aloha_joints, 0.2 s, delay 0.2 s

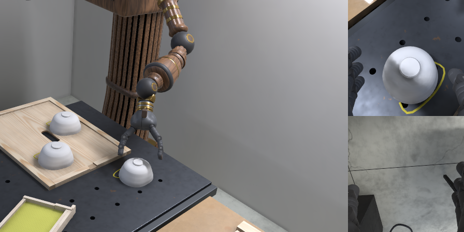R joints 53 0 61 0 -114 -90, 698 -237 255, 0 0 -100, 0 100 0, 126, tips 0 -75 145, 23 74 147, 0 74 147, -23 74 147. L joints 6 47 68 17 -42 127, 560 729 90, 52 50 -69, 63 -77 -9, 117, tips 0 69 145, 23 -66 147, 0 -67 147, -23 -67 146. Torso joints 917. Camera 1533 1574 942, -70 -53 -47, -66 74 15
[0.100, 0.816, 1.189, 0.297, -0.739, 2.212, 0.93, 0.000, 0.069, 0.145, 0.023, -0.066, 0.147, 0.000, -0.067, 0.147, -0.023, -0.067, 0.146, 0.919, 0.001, 1.072, 0.001, -1.991, -1.569, 1.00, 0.000, -0.075, 0.145, 0.023, 0.074, 0.147, 0.000, 0.074, 0.147, -0.023, 0.074, 0.147, 0.917]

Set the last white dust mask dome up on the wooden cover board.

[0.235, 0.711, 0.934, 0.248, -0.595, 2.099, 0.90, 0.000, 0.066, 0.145, 0.023, -0.065, 0.147, 0.000, -0.064, 0.147, -0.023, -0.064, 0.147, 0.917, 0.002, 1.077, 0.001, -1.994, -1.570, 1.00, 0.000, -0.075, 0.145, 0.023, 0.074, 0.147, 0.000, 0.074, 0.147, -0.023, 0.074, 0.147, 0.917]
